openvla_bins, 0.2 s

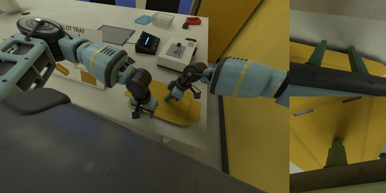R 124 14 539, -35 52 78, -34 71 -62, 0. L 8 86 481, 13 64 75, -88 -28 39, 49. Camera 1229, 0 -53 -85

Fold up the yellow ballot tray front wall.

128 128 128 128 128 128 0 129 118 122 125 138 124 113
